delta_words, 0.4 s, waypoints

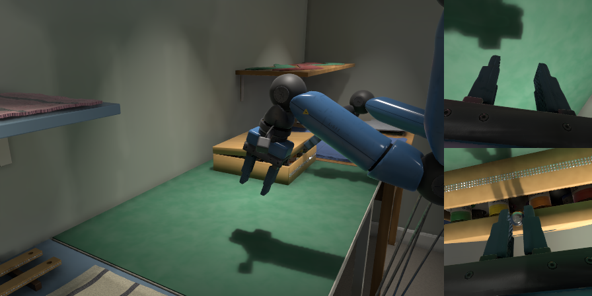R 305 320 1162, -60 71 37, -52 0 -85, 18. L 75 297 744, -27 95 16, -81 -31 49, 46. Base. Camera 426, 0 27 96, 100 1 0

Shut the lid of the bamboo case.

R right 2 down 8 near 3 tipaway 0 close 4 L right 0 B500500500
